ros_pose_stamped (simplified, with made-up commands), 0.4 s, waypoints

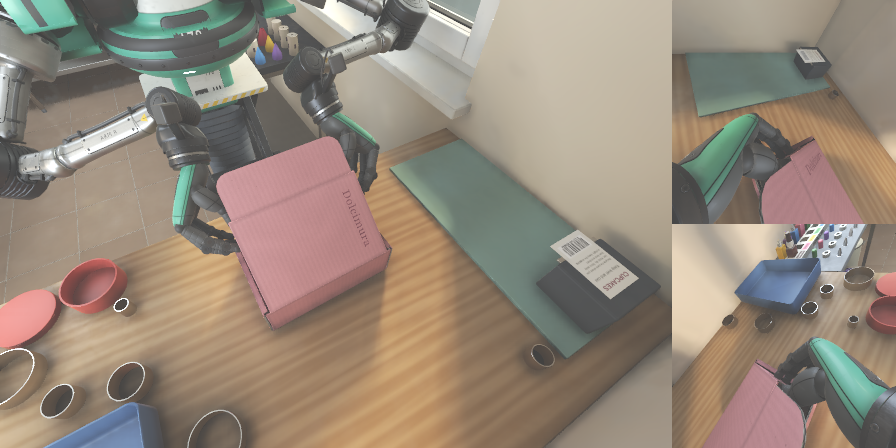R 500 -79 989, 65 47 -60, 32 -88 -35, 2, tips 12 36 124, 22 52 125, 4 53 126, -12 51 122, -28 49 110. L 494 151 989, 68 -42 -61, -24 -90 35, 1, tips 13 -37 125, 22 -52 125, 4 -55 125, -12 -54 122, -27 -49 109. Base. Camera 807 -61 1397, -52 28 -81, 48 88 0
right_pose: {position: {x: 0.5002, y: -0.0793, z: 0.9889}, orientation: {x: -0.890, y: -0.080, z: -0.383, w: 0.232}}
right_gripper: {position: 0.0015}
right_thumb: {thumb_x: 0.0121, thumb_y: 0.0359, thumb_z: 0.1241}
right_index: {index_x: 0.0216, index_y: 0.0515, index_z: 0.1251}
right_middle: {middle_x: 0.0036, middle_y: 0.0534, middle_z: 0.1259}
right_ring: {ring_x: -0.0125, ring_y: 0.0507, ring_z: 0.1219}
right_little: {little_x: -0.0278, little_y: 0.0493, little_z: 0.1095}
left_pose: {position: {x: 0.4939, y: 0.1511, z: 0.9893}, orientation: {x: 0.896, y: -0.041, z: 0.387, w: 0.216}}
left_gripper: {position: 0.0012}
left_thumb: {thumb_x: 0.0134, thumb_y: -0.0374, thumb_z: 0.1247}
left_index: {index_x: 0.0220, index_y: -0.0523, index_z: 0.1254}
left_middle: {middle_x: 0.0044, middle_y: -0.0548, middle_z: 0.1249}
left_ring: {ring_x: -0.0125, ring_y: -0.0535, ring_z: 0.1221}
left_little: {little_x: -0.0270, little_y: -0.0489, little_z: 0.1092}
base: {forward: 0.0000, left: 0.0000, turn_left: 0.000}

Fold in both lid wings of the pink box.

right_pose: {position: {x: 0.5069, y: -0.0790, z: 0.9959}, orientation: {x: -0.901, y: -0.074, z: -0.353, w: 0.240}}
right_gripper: {position: 0.0000}
right_thumb: {thumb_x: 0.0187, thumb_y: 0.0591, thumb_z: 0.1159}
right_index: {index_x: 0.0201, index_y: 0.0410, index_z: 0.1213}
right_middle: {middle_x: 0.0040, middle_y: 0.0490, middle_z: 0.1239}
right_ring: {ring_x: -0.0120, ring_y: 0.0469, ring_z: 0.1205}
right_little: {little_x: -0.0277, little_y: 0.0493, little_z: 0.1095}
left_pose: {position: {x: 0.4993, y: 0.1515, z: 0.9934}, orientation: {x: 0.905, y: -0.037, z: 0.358, w: 0.226}}
left_gripper: {position: 0.0000}
left_thumb: {thumb_x: 0.0188, thumb_y: -0.0623, thumb_z: 0.1156}
left_index: {index_x: 0.0201, index_y: -0.0399, index_z: 0.1200}
left_middle: {middle_x: 0.0046, middle_y: -0.0498, middle_z: 0.1227}
left_ring: {ring_x: -0.0119, ring_y: -0.0494, ring_z: 0.1203}
left_little: {little_x: -0.0273, little_y: -0.0494, little_z: 0.1092}
base: {forward: 0.0001, left: 0.0000, turn_left: 0.000}
